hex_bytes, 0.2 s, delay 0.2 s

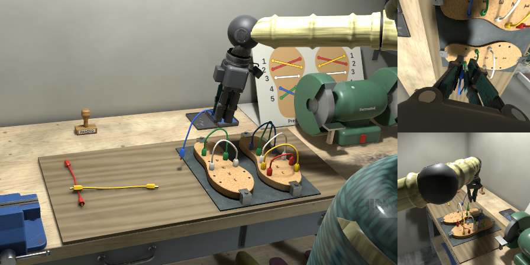R 118 643 1374, -14 99 -1, 16 1 -99, 13. Camera 1652, 4 46 89, 100 -8 0

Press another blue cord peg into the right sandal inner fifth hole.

8847EA8997A96C36ADFFF
